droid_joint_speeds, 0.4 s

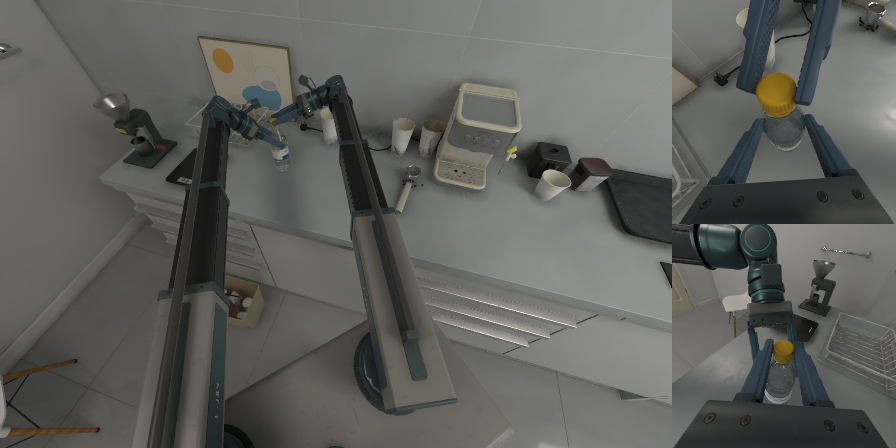R joints 21 215 211 69 -94 88, 889 -253 218, 27 89 -37, 96 -29 0, 30. L joints -17 228 237 42 -76 104, 890 -245 134, 4 -69 -72, -100 -5 0, 61. Torso joints 728. Camera 28 -36 760, 53 -28 -80, -47 -88 0

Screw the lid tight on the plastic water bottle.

[0.00, -0.054, -0.054, -0.01, 0.45, 0.19, 1.00, 0.00, -0.002, -0.002, 0.01, 0.01, 0.02, 0.33, 0.000]
